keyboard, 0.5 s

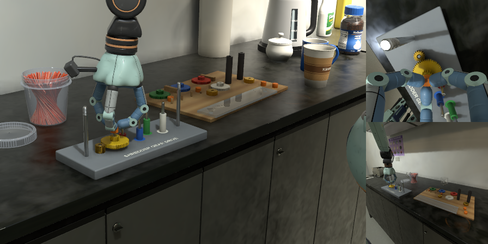R -121 388 1018, -9 99 -5, 13 6 99, 9, tips 0 -13 132, 11 6 132, -12 5 131. Base. Camera 447, 1 34 94, 100 -3 0

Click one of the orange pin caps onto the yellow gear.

> f14 x9 index -1 1 -1
